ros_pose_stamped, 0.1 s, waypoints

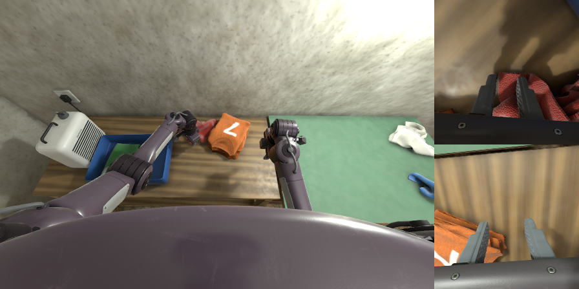R 444 -211 152, 14 0 -99, -99 0 -14, 44. L 583 140 3, 5 4 -100, 76 65 7, 25. Base. Head 0 60. Camera 122 0 779, 50 0 -87, 0 -100 0
right_pose: {position: {x: 0.4435, y: -0.2114, z: 0.1521}, orientation: {x: -0.704, y: 0.707, z: -0.050, w: 0.047}}
right_gripper: {position: 0.0439}
left_pose: {position: {x: 0.5827, y: 0.1395, z: 0.0030}, orientation: {x: 0.419, y: 0.908, z: 0.031, w: 0.015}}
left_gripper: {position: 0.0247}
base: {forward: 0.0000, left: 0.0000, turn_left: 0.000}
head: {pan: -0.001, tilt: 1.048}

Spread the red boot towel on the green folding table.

right_pose: {position: {x: 0.4436, y: -0.2116, z: 0.1520}, orientation: {x: -0.707, y: 0.704, z: -0.047, w: 0.044}}
left_pose: {position: {x: 0.5831, y: 0.1393, z: -0.0033}, orientation: {x: 0.421, y: 0.906, z: 0.032, w: 0.018}}
base: {forward: -0.0001, left: 0.0001, turn_left: 0.000}
head: {pan: 0.015, tilt: 1.042}
